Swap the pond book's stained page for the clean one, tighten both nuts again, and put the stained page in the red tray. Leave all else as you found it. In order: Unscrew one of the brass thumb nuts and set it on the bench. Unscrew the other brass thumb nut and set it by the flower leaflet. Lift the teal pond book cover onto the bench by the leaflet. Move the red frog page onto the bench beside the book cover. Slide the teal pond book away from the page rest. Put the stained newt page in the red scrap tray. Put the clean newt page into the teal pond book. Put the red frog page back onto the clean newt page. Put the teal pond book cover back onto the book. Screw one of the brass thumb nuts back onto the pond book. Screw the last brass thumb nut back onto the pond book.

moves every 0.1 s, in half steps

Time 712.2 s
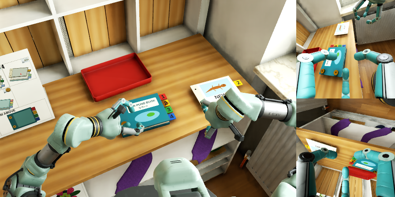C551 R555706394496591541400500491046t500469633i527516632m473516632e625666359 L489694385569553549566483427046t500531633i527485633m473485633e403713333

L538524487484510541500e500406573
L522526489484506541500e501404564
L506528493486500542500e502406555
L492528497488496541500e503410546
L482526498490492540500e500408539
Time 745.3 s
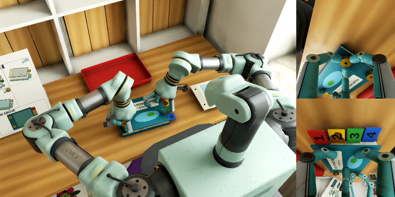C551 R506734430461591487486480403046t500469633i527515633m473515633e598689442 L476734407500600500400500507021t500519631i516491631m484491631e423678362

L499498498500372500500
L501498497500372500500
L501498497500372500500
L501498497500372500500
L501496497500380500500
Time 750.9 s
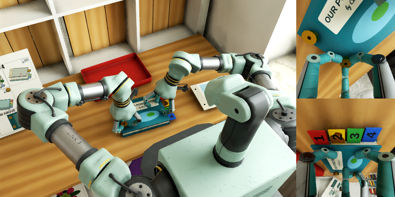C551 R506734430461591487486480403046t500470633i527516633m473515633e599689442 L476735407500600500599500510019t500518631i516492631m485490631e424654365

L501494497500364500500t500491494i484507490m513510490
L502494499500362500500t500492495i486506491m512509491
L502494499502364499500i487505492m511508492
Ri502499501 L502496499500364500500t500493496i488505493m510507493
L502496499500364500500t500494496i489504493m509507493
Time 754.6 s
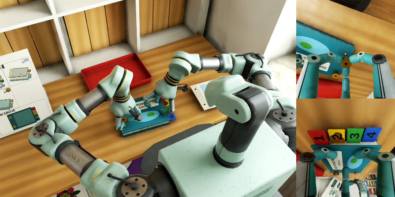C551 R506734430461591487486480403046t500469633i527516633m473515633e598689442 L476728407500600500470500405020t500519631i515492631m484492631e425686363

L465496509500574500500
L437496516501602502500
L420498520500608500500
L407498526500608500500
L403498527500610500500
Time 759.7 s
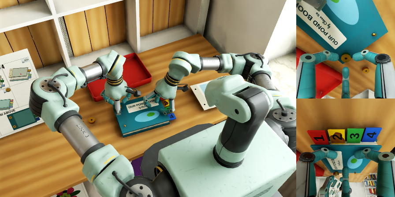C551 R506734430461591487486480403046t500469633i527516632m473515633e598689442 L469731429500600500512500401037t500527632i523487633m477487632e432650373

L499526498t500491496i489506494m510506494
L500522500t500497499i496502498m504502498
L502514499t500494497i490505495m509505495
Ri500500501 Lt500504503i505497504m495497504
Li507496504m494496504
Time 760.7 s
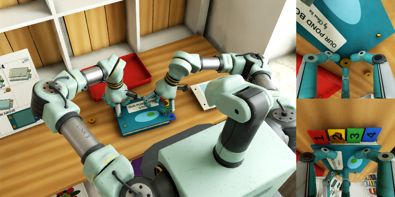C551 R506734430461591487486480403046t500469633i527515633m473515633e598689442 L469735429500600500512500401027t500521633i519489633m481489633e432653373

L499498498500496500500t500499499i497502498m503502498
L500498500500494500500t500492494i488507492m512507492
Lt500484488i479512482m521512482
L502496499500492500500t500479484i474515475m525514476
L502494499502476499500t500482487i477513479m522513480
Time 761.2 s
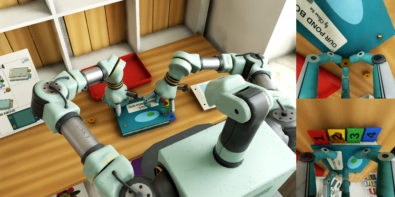C551 R506734430461591487486480403046t500469633i527515633m473515633e598689442 L468736429500600500517500401020t500518631i516491630m484491630e432653373

L502494499502456499500t500484489i479512482m521512483
L502494499502440499500t500486491i481511485m519511485
L502494499500436500500t500488492i483510487m517510487
Rt500497502 L502494499500434500500t500489493i485509489m515509489
L500496500500434500500t500491494i487508490m513507490e498518501
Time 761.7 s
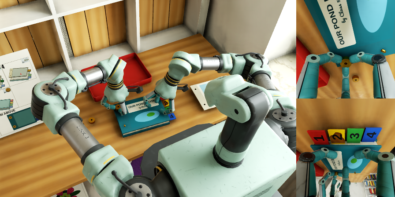C551 R506734430461591487486480403046t500469633i527515633m473515633e598689442 L468735429499600500553500415020t500518631i515491631m484491631e431654373

L500496500502434499500t500492495i489507492m512507492
L499496498502438499500t500493495i490506492m511506492
L501496497500458500500t500493496i490505493m510505493
hold
L502496499499494498500m510506493
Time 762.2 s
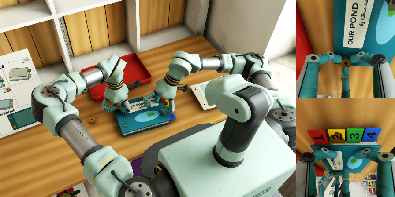C551 R506734430461591487486480403046t500469633i527515633m473515633e599689442 L468735429499600500581500442021t500519631i516491631m484491631e431656373

hold
Lt500492495i489506492m511506492
L501496497500494500500
L501496497500456500500
L501496497500412500500
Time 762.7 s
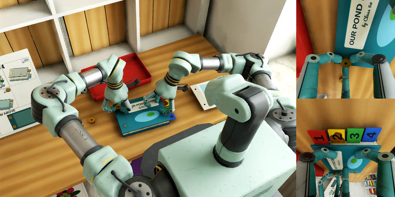C551 R506734430461591487486480403046t500469633i527515633m473515633e599689442 L468735429500600500585500447021t500519631i516491631m484491631e430657373

L502496499500378500500
Ri502500501 L502496499500368500500
L502496499503366501500
L502496499503366501500
L500496500500366500500
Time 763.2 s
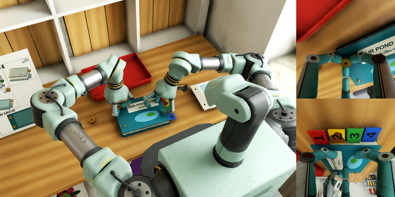C551 R506734430461591487486480403046t500469633i527515633m473515633e599689442 L468735428500600500588500548021t500519631i516491631m484491631e430661372

L500496500500366500500
L500496500500366500500
L500496500503366501500e499536498
L500496500502366499500
L500496500502364499500i489508492m511507492
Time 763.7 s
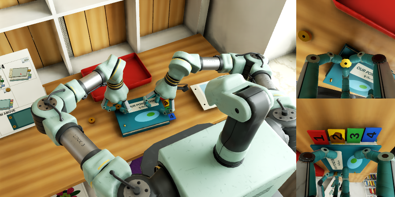C551 R506734430461591487485480403046t500469633i527515633m473515633e599689442 L469735429500600500507500600021t500519631i515491631m484491631e429667371

L499496498500364500500
L499496498500366500500
L500496500500366500500
L500496500500366500500
L499496498500366500500
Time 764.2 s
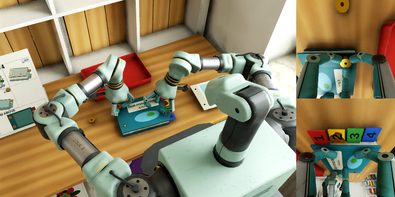C551 R506734430461591487486480403046t500469633i527515633m473515633e599689442 L469735429500600500419500558021t500519631i516491631m484491631e429674370

L499496498500366500500
Ri502501501 L499496498500366500500
L499496498500364500500
L499496498500366500500
L499496498500366500500
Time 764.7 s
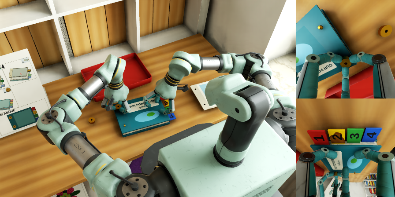C551 R506734430461591487486480403046t500469633i527516633m473515633e599689442 L469735429500600500408500462021t500519631i516491631m484491631e430681370

L499496498500366500500e509528501
L499496498500366500500
L499494498500366500500
L501496497502372499500
L501496497502410499500
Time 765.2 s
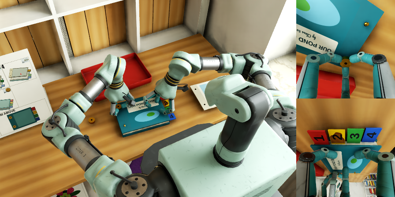C551 R506734430461591487486480403046t500469633i527516633m473515633e598689442 L468735429499600500481500402021t500519631i516491631m484491631e432687370

L501496497502454499500
hold
hold
Ri503500501
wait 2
L501496497500502500500t500496498i494504496m506504496
L501496497500510500500t500501500i499500500m501500500
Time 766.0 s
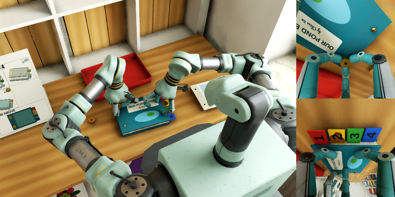C551 R506734430461591487485480403046t500469633i527516633m473515633e599689442 L468735429500600501492501400021t500519631i516491631m484491631e433689370

L501496497500548500500t500502500i501499500m499499500
L499496498500592500500t500503500i502499500m498499500
L499496498500624500500t500503500i504499500m497498500
L499498498498634501500t500503500
L499498498498636501500
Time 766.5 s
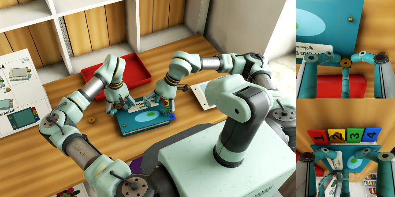C551 R506734430461591487485480403046t500469633i527515633m473515633e599689442 L469735429500600500434500424029t500523632i519489632m481489631e431683370

L499498498500636500500t500502500i502499500m498499500
L499498498500638500500t500501501m498499501
L501498497500636500500t500501501i502499501
L501498497500636500500i501499501m499499501
L502498499500636500500
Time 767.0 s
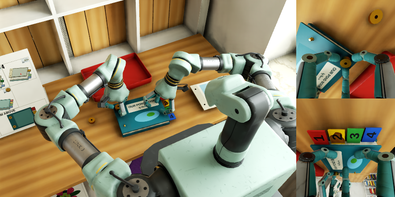C551 R506734430461591487485480403046t500469633i527515633m473515633e599689442 L469735429500600500402500517033t500525632i522488632m479488632e429675370

L500496500500638500500
L500496500500638500500
L499496498500636500500
L501498497500636500500
L501498497500636500500
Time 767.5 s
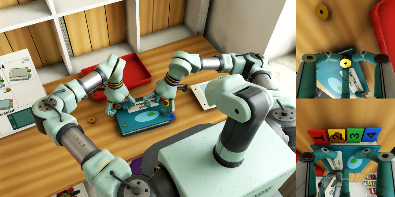C551 R506734430461591487485480403046t500469633i527515633m473515633e598689442 L468735429500600500464500593034t500525633i522488633m478488632e429667371

L501498497500638500500
L499498498500636500500e504480505
L500496500500636500500
L500498500500636500500
L502496499500638500500
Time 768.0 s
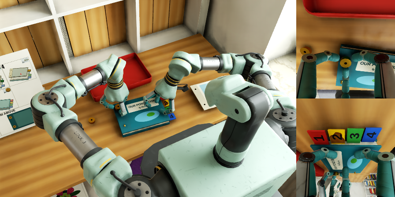C551 R506734430461591487485480403046t500469633i527515633m473515633e598689442 L468735429500600500562500579034t500525633i522488633m478488632e430662372

L499498498500638500500
L501498497500636500500
Ri503501501 L499498498500636500500
L501498497500636500500
L499498498500638500500
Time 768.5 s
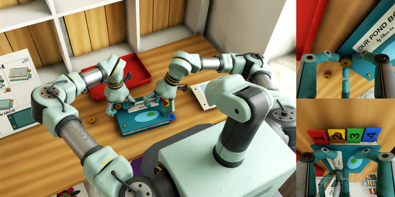C551 R506734430461591487485480403046t500469633i527516633m473515633e598689442 L468735429500600500599500487034t500525633i522488633m478488632e430656373

L501498497500630500500
Rt500498502 L500496500500592500500
hold
hold
hold
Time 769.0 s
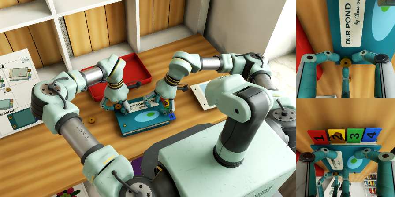C551 R506734430461591487485480403046t500470633i527516633m473515633e599689442 L468735429500600500574500433034t500525633i522488633m478488632e431654373

hold
L501498497500498500500t500494500i496502500m504502500
L501498497500496500500
L501498497500496500500i496502500m504502500
Ri502500501 L501498497500488500500t500499499i497502498m503502498
L499498498500452500500t500492495i488507492m512507492
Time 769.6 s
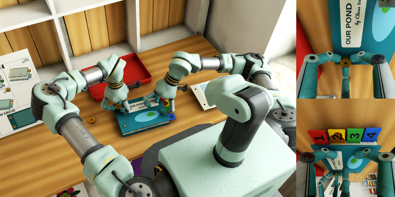C551 R506734430461591487485480403046t500470633i527516633m473515633e599689442 L469735429500600500576500435025t500520633i518490632m482490632e431654373

L499498498500408500500t500484489i478512482m521512482
Rt500497502 L499498498500376500500t500481485i475514476m525515477e495526498
L499496498500364500500t500483488i477513480m522513481
L499496498502362499500t500485490i479512483m520512484
L499496498502362499500t500487491i481511485m518511486
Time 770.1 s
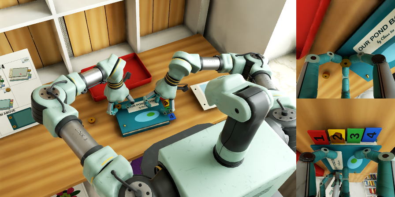C551 R506734430461591487485480403046t500470633i527516633m473515633e599689442 L469735429500600500599500513021t500518631i516491631m484491631e430658372

L499496498502362499500t500489492i484509487m516509488
L501496497500362500500t500491494i486508490m513508491
Ri502499501 L501496497500362500500t500492495i488507492m512507493
L501498497500364500500t500493495i489506492m510506493
L501498497500364500500t500494496i490505493m509505494
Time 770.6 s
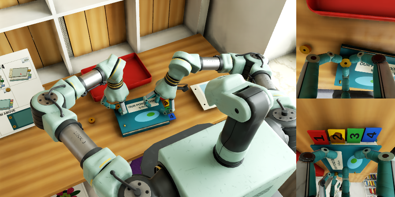C551 R506734430461591487485480403046t500469633i527516633m473515633e599689442 L468735429500600500540500592021t500519632i516491631m484491631e429663371

L499498498500362500500i491505494
L500496500500362500500
L500496500500362500500e502538499
L500496500500362500500t500493495i490505493m510506493
L499498498500362500500
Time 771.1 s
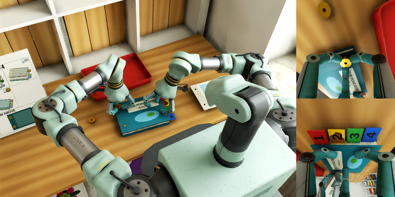C551 R506734430461591487485480403046t500469633i527515633m473515633e598689442 L469735429500600500441500581021t500519631i516491631m484491631e429670371

L499496498500364500500
L499496498502364499500i489506492
L499496498500364500500t500492495m511506492
L499496498500362500500
L500496500500362500500m511507492
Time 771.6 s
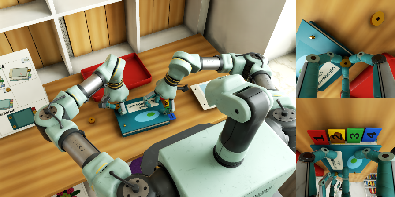C551 R506734430461591487486480403046t500469633i527515633m473515633e598689442 L468735429500600500400500492021t500518631i516491631m484491631e429677370

L502496499500362500500i489507492
L501496497500362500500
Ri502500501 L499496498500364500500
L499496498500364500500
L499496498500370500500
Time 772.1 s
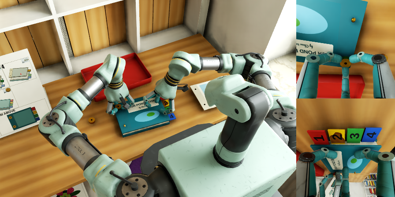C551 R506734430461591487485480403046t500469633i527515633m473515633e598689442 L468735429500600500447500415021t500519631i516491631m484491631e431684370

L499496498500408500500
hold
L501496497500488500500
hold
hold
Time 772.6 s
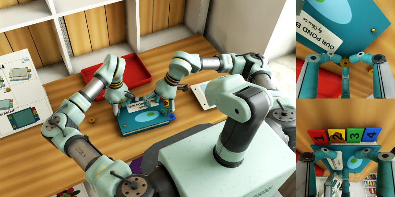C551 R506734430461591487486480403046t500469633i527515633m473515633e598689442 L468735429500600500496500400021t500519631i516491631m484491631e432687370

Lt500494497i491505494m508505495
L499496498500510500500t500498499i497502498m503502498
L499498498501548502500t500501500i501500500m499500500
L499498498501592502500t500502500i502499500m498499500e497482503
L501498497500624500500t500503500i503499500m497498500
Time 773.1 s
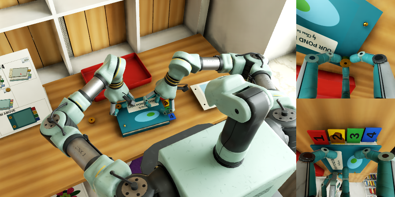C551 R506734430461591487486480403046t500469633i527515633m473515633e598689442 L468735429499600500463500407025t500521632i518490632m482490631e431685370

L501498497500636500500t500504500i503499500m497498500
L499498498500636500500i503499500m498498500
L500496500500636500500
L500498500500636500500t500502501i502498501m499499501
L501498497500636500500m499499501
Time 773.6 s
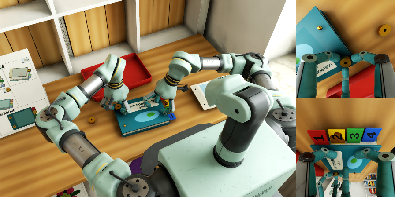C551 R506734430461591487486480403046t500469633i527515633m473515633e598689442 L468735429500600500401500483032t500525632i521488632m479488632e430678370

Ri501500502 L501498497500636500500
L501496497500636500500m499499500
L500498500500638500500
Ri501500501 L500498500500638500500m499500500
Rt500498501 L499498498500636500500
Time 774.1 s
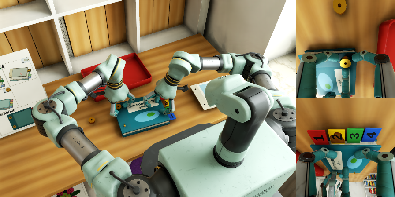C551 R506734430461591487486480403046t500469633i527515633m473515633e598689442 L468735429500600500435500576034t500525633i522487633m478487632e429670371

L501496497500636500500
L501496497501636502500
L502498499501636502500
L502498499500636500500
Ri502500501 L499498498500636500500e503480503
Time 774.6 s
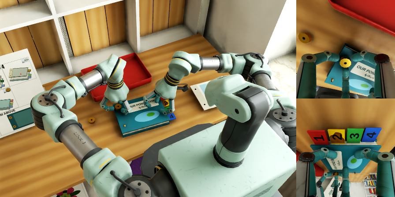C551 R506734430461591487486480403046t500469633i527515633m473515633e598689442 L469735429500600500532500595034t500525633i522487633m478488632e429663372

L499498498500636500500
L499498498500636500500
L499496498500636500500
L499496498500636500500
Rt500499502 L499498498501638502500
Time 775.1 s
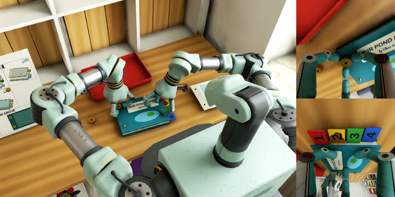C551 R506734430461591487486480403046t500469633i527515633m473515633e598689442 L468735428500600500597500522034t500525633i522487633m478488632e430658372

L502498499501638502500
L502498499500638500500
L501498497498628501500
L499498498498590501500
Ri502500500 L499498498500546500500
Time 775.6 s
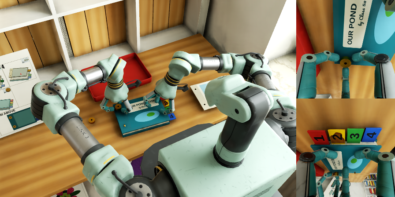C551 R506734430461591487486480403046t500470633i527516633m473515633e598689442 L469735429500600500578500438034t500525633i522487633m478488632e431654373

hold
Rt500498501
hold
Ri501499501 Lt500496500i496502500m503502500
L501498497500498500500t500495500m504502500
L501498497500496500500t500495500i496503500
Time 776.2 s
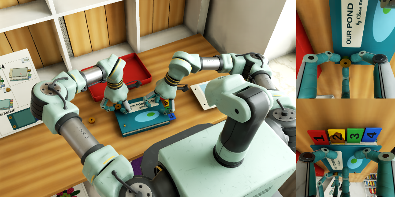C551 R506734430461591487486480403046t500470633i527516632m473515633e599689442 L468735429500600500577500436028t500522633i519489633m481489632e431654373

Rt500498502 Lt500496500i496502500m504502500
L500498500500488500500t500499499i496502498m503502499
L500498500500452500500t500492494i487508490m513507491
L499498498500410500500t500486490i480512483m519511484
L501496497500378500500t500488492i482510486m517510487e495526498
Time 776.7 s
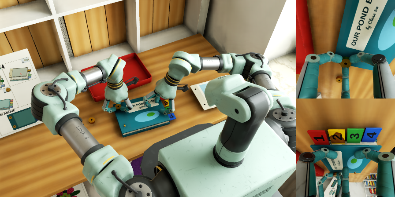C551 R506734430461591487486480403046t500470633i527516632m473515633e598689442 L468735429500600500594500465020t500518631i516492631m485491630e431655373

L501494497502368499500i483508488m515509489
L501494497500366500500m516509488
L501494497500368500500t500488493i482509488m516510488
L502494499500366500500t500489493i483509488m515509488
L502494499501366502500t500490494i485508490m514509490
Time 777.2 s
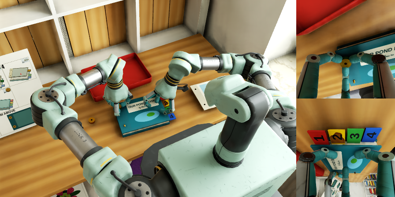C551 R506734430461591487486480403046t500470633i527516632m473515633e598689442 L468735429500600500580500560020t500518631i516492631m485491631e430660372

L500494500501366502500t500492495i486507491m512508491
L500494500500368500500i487506492m511507492
L499496498502366499500t500493496i489506493m510507493
L499496498502366499500t500494496m510506493
L501496497500366500500i490505494m509506494
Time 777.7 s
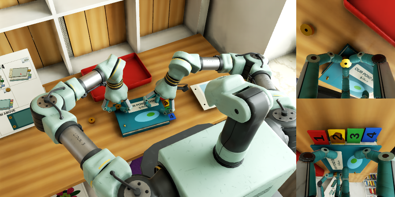C551 R506734430461591487486480403046t500470633i527516632m473515633e598689442 L468735429500600500502500600020t500519631i516491631m484491631e429665371

Ri500499502 L502496499500366500500t500495497i491505494m509505494
L500496500500366500500e502532499
Rt500497502 L500496500500366500500
L500496500500366500500
L499496498500366500500
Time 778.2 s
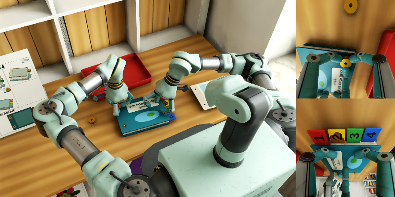C551 R506734430461591487486480403045t500469633i526515633m473515633e598689442 L469735429500600500411500546021t500519631i516491632m484491631e429671371

Ri502500501 L499496498500368500500
L499496498502368499500
Ri502500500 L499496498500366500500
L499496498500366500500e507540497
L499496498500366500500
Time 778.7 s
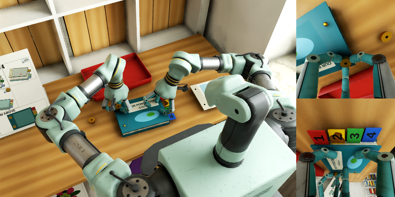C551 R506734430461591487486480403045t500469633i526515633m473515633e598689442 L468735429500600500413500450021t500519631i516491632m484491631e430678370

L499496498502366499500
Ri502500501 L501496497502366499500
L501496497502374499500m509507494
Ri503500501 L501496497500412500500
hold
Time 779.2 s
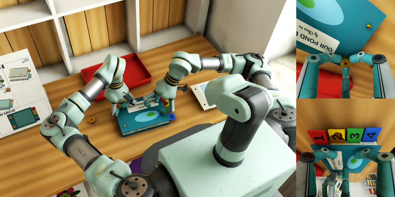C551 R506734430461591487486480403045t500469633i526515633m473515633e598689442 L468735429500600500483500401021t500519631i516491632m484491631e431686370

L501496497500488500500
Lt500495497i492504495m507505494
Lt500497498i494503497m505504496
Lt500498499i495502498m504503497
L499496498500502500500t500499499i498501499m502501499
Ri503501501 L499496498500510500500t500501500i501500500m500499500
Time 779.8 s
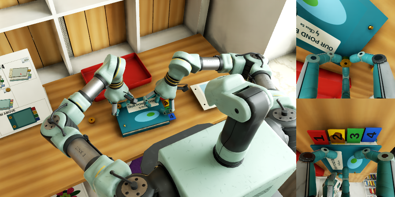C551 R506734430461591487485480403045t500469633i526515633m473515633e598689442 L468735429500600500485500401022t500520632i517491632m483491632e432686370

L499496498500546500500t500502500i502499500m499499500
L499498498500586500500t500503500i503499500m498499500
L499498498500616500500t500504500i503498500m497498500
L501498497500626500500i503499499
L502496499500628500500m498499500
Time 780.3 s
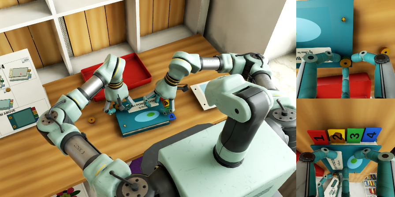C551 R506734430461591487486480403046t500469633i527515633m473515633e598689442 L468734429500600500425500434031t500524632i520489632m480489632e430681370

Ri503501501 L502498499500628500500i502499500m498499500
L499498498500628500500t500501501
L499498498500628500500i501499501m499499501
L499498498500628500500
Ri503501501 L502498499501628502500
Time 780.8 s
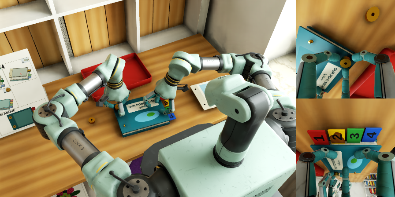C551 R506734430461591487486480403046t500469633i527516632m473515633e598689442 L468735429500600500403500524034t500525633i522488632m478488633e429674370

L502498499501626502500i500499500e502476506
L501498497501628502500
L501498497500628500500
L499496498500628500500
L499496498500628500500
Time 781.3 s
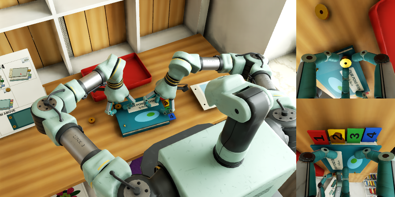C551 R506734430461591487486480403046t500469633i527516632m473515633e598689442 L468735429500600500464500593034t500525633i522487632m478488633e429667371

L499496498500628500500
L501498497500628500500
L500498500500628500500
L500498500501628502500
L500498500501628502500
